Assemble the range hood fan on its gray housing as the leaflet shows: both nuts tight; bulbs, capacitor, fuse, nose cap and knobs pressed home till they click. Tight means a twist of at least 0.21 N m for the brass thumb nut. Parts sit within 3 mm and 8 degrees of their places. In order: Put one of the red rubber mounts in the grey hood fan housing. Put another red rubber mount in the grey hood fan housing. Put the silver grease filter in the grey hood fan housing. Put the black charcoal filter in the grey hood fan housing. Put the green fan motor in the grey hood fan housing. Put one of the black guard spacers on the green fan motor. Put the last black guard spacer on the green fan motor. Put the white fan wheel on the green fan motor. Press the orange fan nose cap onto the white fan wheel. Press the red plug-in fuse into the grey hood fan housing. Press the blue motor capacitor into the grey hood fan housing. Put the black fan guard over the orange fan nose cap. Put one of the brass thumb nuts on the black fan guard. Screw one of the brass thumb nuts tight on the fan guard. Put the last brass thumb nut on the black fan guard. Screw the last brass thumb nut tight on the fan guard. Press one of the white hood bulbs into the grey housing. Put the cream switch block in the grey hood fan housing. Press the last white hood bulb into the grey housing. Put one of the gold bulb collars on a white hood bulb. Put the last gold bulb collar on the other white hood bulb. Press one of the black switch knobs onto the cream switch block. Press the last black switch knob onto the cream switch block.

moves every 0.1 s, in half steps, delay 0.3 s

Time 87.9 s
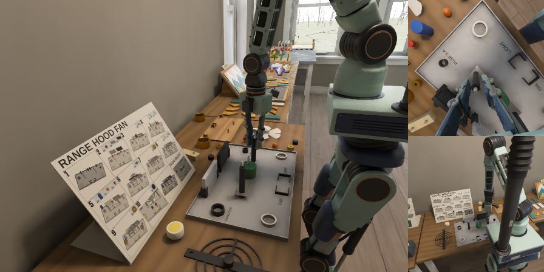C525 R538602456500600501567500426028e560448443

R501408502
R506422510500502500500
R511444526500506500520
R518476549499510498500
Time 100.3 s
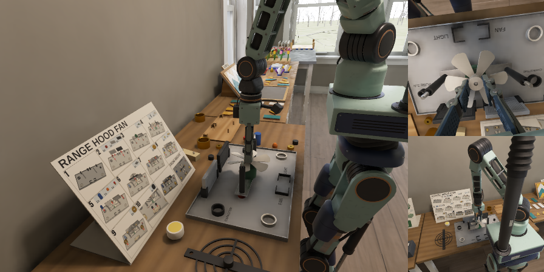C525 R530601434499600499480499402030e562451418

R500506500
hold
hold
R500500500500500500512
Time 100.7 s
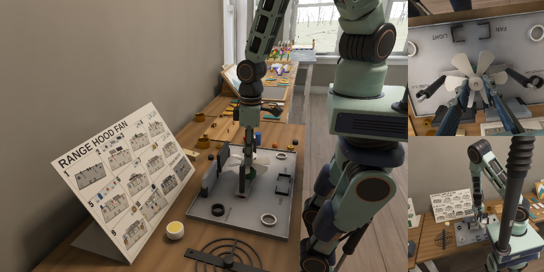C525 R530604434499600499480499402030e560452419

hold
hold
hold
R500498500
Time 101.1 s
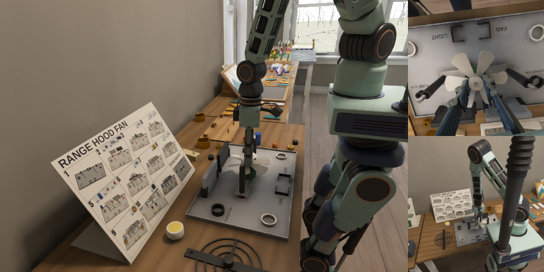C525 R530604434499600499480499402033e560453419

R500482500
R500460500
R504436509
R507420523e571458498
